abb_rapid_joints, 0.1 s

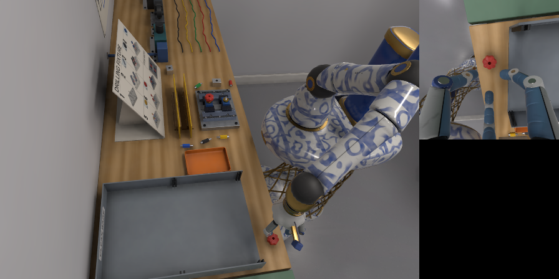R joints -97 45 -51 107 44 51 62, 289 386 82, 0 -1 -100, 80 -60 1, 46, tips 0 -31 146, 27 15 147, -27 16 147. Torso joints 590. Base. Camera 607 651 910, -16 -59 -79, -98 17 7
MoveAbsJ [-97.3,44.9,-50.7,106.6,43.9,51.2,62.1], vmax, fine, tool0;
g_MoveTo 46.1;
Set_thumb [0.0,-31.1,146.4];
Set_index [26.9,15.1,146.5];
Set_middle [-26.9,15.9,146.5];
Set_torso [590.3];
Set_base [0.0,0.0,0.0];

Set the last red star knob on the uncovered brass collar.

MoveAbsJ [-96.4,47.5,-48.6,105.0,46.3,50.0,57.9], vmax, fine, tool0;
g_MoveTo 46.4;
Set_thumb [0.0,-31.1,146.1];
Set_index [27.4,14.5,146.4];
Set_middle [-26.8,16.1,146.3];
